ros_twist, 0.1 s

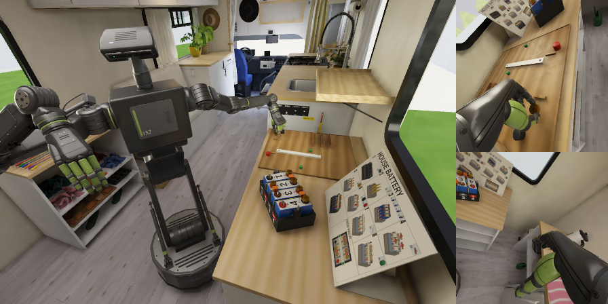R 379 -209 383, 0 -1 -100, 92 39 0, 96, tips 15 -12 123, 21 106 124, 4 106 125, -13 107 122, -28 104 102. L -39 726 40, 0 0 -100, -100 6 0, 8, tips 15 -30 124, 16 -64 125, 7 -44 67, -9 -40 59, -21 -40 53. Base. Camera 934 -42 726, -76 32 -56, 43 90 -7

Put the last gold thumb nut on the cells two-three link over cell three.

right_twist: {linear: {x: 0.000, y: 0.000, z: 0.000}, angular: {x: 0.00, y: 0.00, z: 0.00}}
right_gripper: {position: 0.096}
right_thumb: {thumb_x: 0.000, thumb_y: 0.000, thumb_z: 0.000}
right_index: {index_x: 0.000, index_y: 0.000, index_z: 0.000}
right_middle: {middle_x: 0.000, middle_y: 0.000, middle_z: 0.000}
right_ring: {ring_x: 0.000, ring_y: 0.000, ring_z: 0.000}
right_little: {little_x: 0.000, little_y: 0.000, little_z: 0.000}
left_twist: {linear: {x: 0.132, y: -0.137, z: 0.125}, angular: {x: 0.00, y: 0.01, z: -0.67}}
left_gripper: {position: 0.000}
left_thumb: {thumb_x: 0.000, thumb_y: 0.000, thumb_z: 0.000}
left_index: {index_x: 0.000, index_y: 0.000, index_z: 0.000}
left_middle: {middle_x: 0.000, middle_y: 0.000, middle_z: 0.000}
left_ring: {ring_x: 0.000, ring_y: 0.000, ring_z: 0.000}
left_little: {little_x: 0.000, little_y: 0.000, little_z: 0.000}
cmd_vel: {linear: {x: 0.000, y: 0.000}, angular: {z: 0.00}}
